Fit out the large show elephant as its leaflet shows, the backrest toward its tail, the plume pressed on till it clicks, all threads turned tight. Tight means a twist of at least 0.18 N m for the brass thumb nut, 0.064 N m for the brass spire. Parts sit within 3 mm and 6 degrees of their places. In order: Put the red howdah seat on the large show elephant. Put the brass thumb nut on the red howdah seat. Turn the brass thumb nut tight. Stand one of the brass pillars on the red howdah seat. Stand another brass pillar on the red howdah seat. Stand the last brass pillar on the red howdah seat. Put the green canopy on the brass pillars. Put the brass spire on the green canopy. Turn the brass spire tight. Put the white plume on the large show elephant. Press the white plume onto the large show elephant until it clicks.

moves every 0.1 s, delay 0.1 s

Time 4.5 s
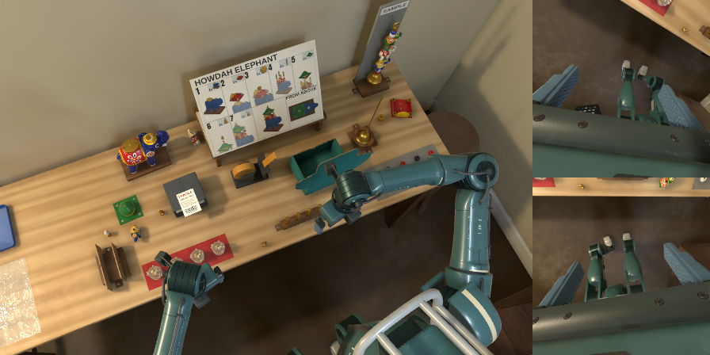C568 R550786337499600501581500559110e623742350 L466785286500600500581501559110e456742213

B511481515
B505491508
B502495504
B504491507
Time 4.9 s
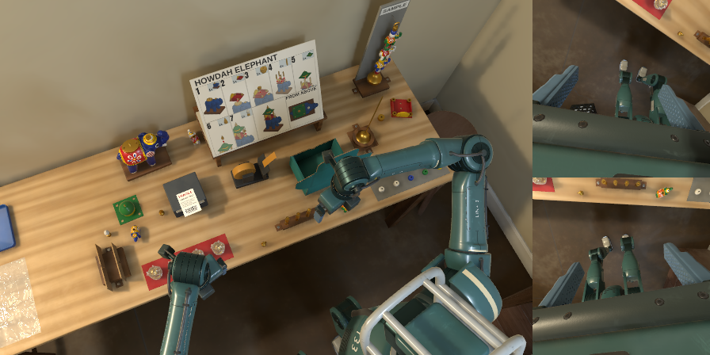C568 R550786343499600500578500562110e622742361 L467785290500600499579501562110e461742216

B509482513
B512474518
B513471521
B513472521
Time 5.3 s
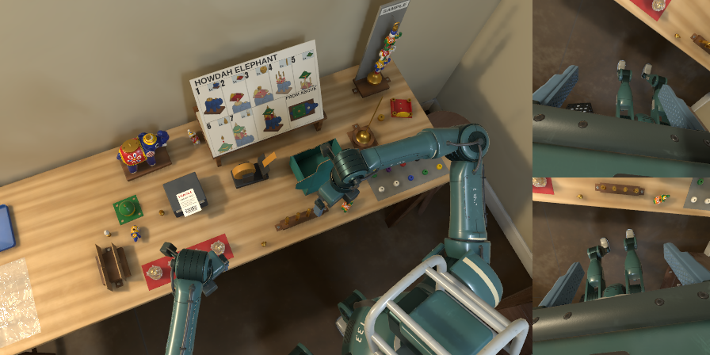C568 R550786349500600501576500565110e622742368 L469785293500600499576501565110e465742218

B511477517
B507484511
B503493505
B502494504
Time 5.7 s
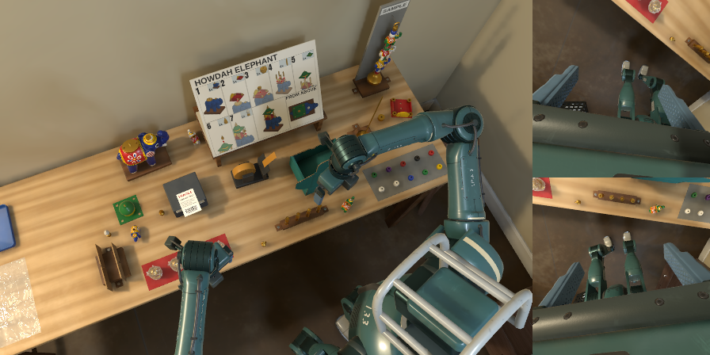C568 R550786356499600500573500568110e620742380 L472785296500600499573501568110e471742222

B504488508
B507479514
B510473518
B511470520
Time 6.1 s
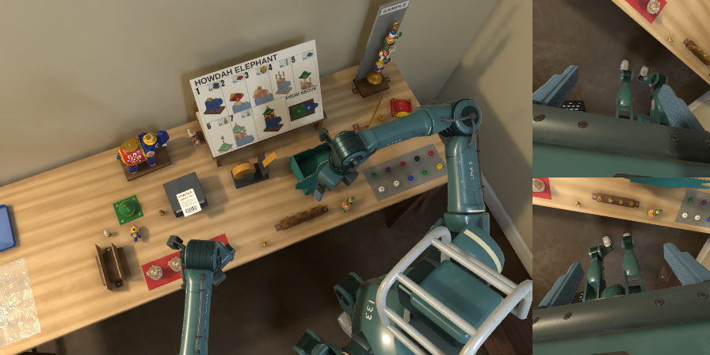C568 R550786360499600501571500571110e620742385 L473785298500600500571501570110e475742224

B510471519
B508476515
B505484510
B502493505
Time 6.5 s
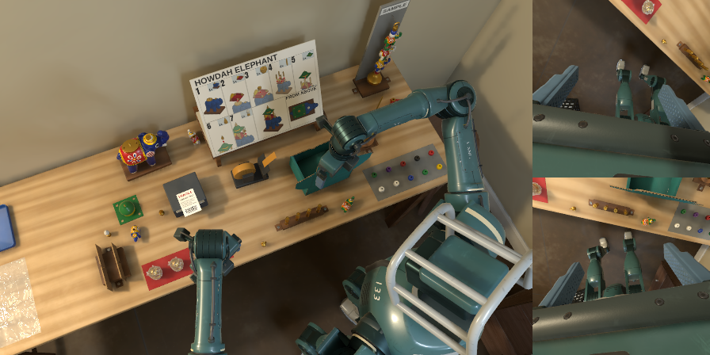C568 R550786368499600500567500574110e619742397 L477785303500600499568501574110e482742229

B502495504
B503489508
B506480514
B507473518
